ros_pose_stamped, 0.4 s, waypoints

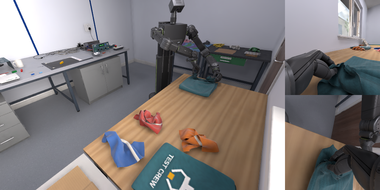R 483 70 830, 36 -43 -83, 15 90 -40, 3, tips 14 34 103, 17 51 105, 4 49 105, -11 46 103, -23 46 92. L 644 178 831, 39 -69 -61, -90 -14 -42, 1, tips 15 -36 103, 17 -50 106, 4 -49 105, -11 -43 102, -23 -45 92. Base. Camera 1563 -755 1412, -82 21 -54, 27 96 -3
right_pose: {position: {x: 0.4827, y: 0.0697, z: 0.8301}, orientation: {x: 0.033, y: 0.955, z: -0.217, w: 0.198}}
right_gripper: {position: 0.0033}
right_thumb: {thumb_x: 0.0141, thumb_y: 0.0340, thumb_z: 0.1035}
right_index: {index_x: 0.0175, index_y: 0.0506, index_z: 0.1055}
right_middle: {middle_x: 0.0036, middle_y: 0.0494, middle_z: 0.1047}
right_ring: {ring_x: -0.0109, ring_y: 0.0455, ring_z: 0.1029}
right_little: {little_x: -0.0234, little_y: 0.0463, little_z: 0.0920}
left_pose: {position: {x: 0.6441, y: 0.1784, z: 0.8309}, orientation: {x: 0.623, y: -0.647, z: 0.427, w: 0.108}}
left_gripper: {position: 0.0009}
left_thumb: {thumb_x: 0.0147, thumb_y: -0.0363, thumb_z: 0.1025}
left_index: {index_x: 0.0170, index_y: -0.0502, index_z: 0.1060}
left_middle: {middle_x: 0.0037, middle_y: -0.0493, middle_z: 0.1055}
left_ring: {ring_x: -0.0106, ring_y: -0.0433, ring_z: 0.1022}
left_little: {little_x: -0.0232, little_y: -0.0447, little_z: 0.0917}
base: {forward: 0.0000, left: 0.0000, turn_left: 0.000}

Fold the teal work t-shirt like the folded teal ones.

right_pose: {position: {x: 0.4833, y: 0.0684, z: 0.8302}, orientation: {x: 0.033, y: 0.955, z: -0.217, w: 0.199}}
right_gripper: {position: 0.0000}
right_thumb: {thumb_x: 0.0153, thumb_y: 0.0504, thumb_z: 0.0959}
right_index: {index_x: 0.0169, index_y: 0.0377, index_z: 0.1006}
right_middle: {middle_x: 0.0040, middle_y: 0.0454, middle_z: 0.1034}
right_ring: {ring_x: -0.0104, ring_y: 0.0445, ring_z: 0.1017}
right_little: {little_x: -0.0233, little_y: 0.0463, little_z: 0.0921}
left_pose: {position: {x: 0.6447, y: 0.1775, z: 0.8310}, orientation: {x: 0.624, y: -0.646, z: 0.427, w: 0.108}}
left_gripper: {position: 0.0000}
left_thumb: {thumb_x: 0.0146, thumb_y: -0.0506, thumb_z: 0.0963}
left_index: {index_x: 0.0174, index_y: -0.0375, index_z: 0.1015}
left_middle: {middle_x: 0.0040, middle_y: -0.0426, middle_z: 0.1024}
left_ring: {ring_x: -0.0104, ring_y: -0.0428, ring_z: 0.1022}
base: {forward: -0.0018, left: 0.0039, turn_left: -0.007}
